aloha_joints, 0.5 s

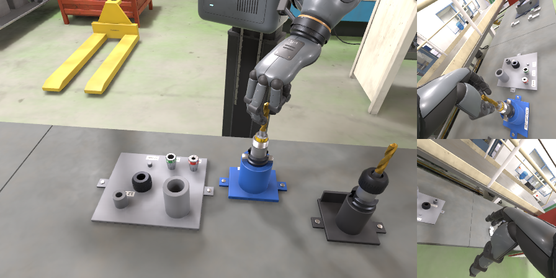R joints 61 72 -21 99 -108 96 -148, 561 -230 343, 0 0 -100, 100 0 0, 96, tips 17 -13 122, 29 106 124, 6 107 125, -18 107 121. L joints 103 100 -104 125 82 -42 31, 570 287 208, 4 2 -100, -94 34 -3, 21, tips 16 -28 124, 25 -65 125, 6 -66 125, -13 -41 60. Torso joints 672. Base. Camera 1011 411 519, -66 -37 -65, -50 87 2
[1.800, 1.747, -1.823, 2.179, 1.438, -0.732, 0.537, 0.22, 0.016, -0.028, 0.124, 0.025, -0.065, 0.125, 0.006, -0.066, 0.125, -0.013, -0.041, 0.060, 1.070, 1.257, -0.366, 1.735, -1.887, 1.668, -2.577, 1.00, 0.017, -0.013, 0.122, 0.029, 0.106, 0.124, 0.006, 0.107, 0.125, -0.018, 0.107, 0.121, 0.672, 0.000, 0.000, 0.000]

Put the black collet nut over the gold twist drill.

[1.868, 1.531, -1.856, 2.132, 1.214, -0.907, 1.116, 0.62, 0.017, -0.009, 0.124, 0.027, -0.084, 0.125, 0.006, -0.085, 0.125, -0.013, -0.040, 0.066, 1.069, 1.257, -0.366, 1.735, -1.887, 1.667, -2.577, 1.00, 0.017, -0.013, 0.122, 0.029, 0.106, 0.124, 0.006, 0.107, 0.125, -0.018, 0.107, 0.121, 0.673, 0.000, 0.000, 0.000]
